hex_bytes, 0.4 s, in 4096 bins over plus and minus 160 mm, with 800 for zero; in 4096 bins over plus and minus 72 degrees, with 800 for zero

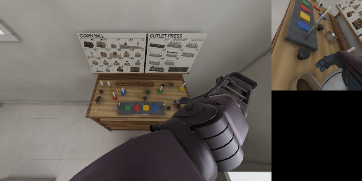R 365 702 297, 0 100 0, -86 0 51, 78, tips 13 -6 104, 20 84 105, 5 85 105, -9 34 55, -18 33 50. Base. Head -30 57. Camera 764, 0 84 54, 100 0 0

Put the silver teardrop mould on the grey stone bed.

80380190180480D8322A880084C8028007C17FF7FF7C27FA800800800800800800800800800800800
